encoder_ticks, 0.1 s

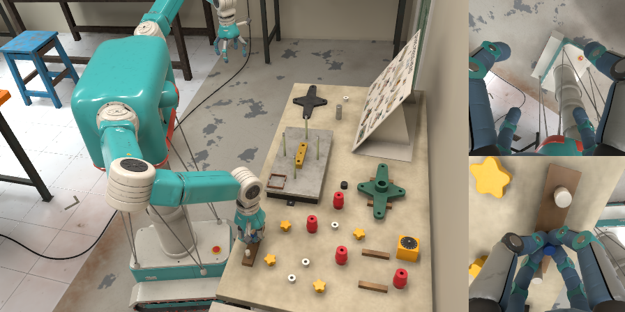R joints 84 92 -104 111 -85 61 81, 388 -455 40, -1 0 -100, -66 75 0, 7, tips 0 -7 123, 10 0 123, 0 13 123, -10 0 123. L joints 99 91 -81 130 -69 86 39, 340 318 213, -1 0 -100, 95 -33 -1, 95, tips 0 54 123, 54 0 123, 0 -54 123, -54 0 123. Torso joints 395. Base. Camera 459 -1176 983, -9 75 -66, 99 1 -13
3005,3097,867,3310,1081,2741,2966,7,0,-7,123,10,0,123,0,13,123,-10,0,123,3177,3086,1123,3521,1266,3029,2491,95,0,54,123,54,0,123,0,-54,123,-54,0,123,395,0,0,2048

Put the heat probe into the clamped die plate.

3018,3108,876,3317,1092,2761,2963,0,0,4,117,-5,0,114,0,-4,114,5,0,114,3177,3086,1123,3522,1266,3029,2491,95,0,55,123,54,0,123,0,-54,123,-54,0,123,395,0,0,2048
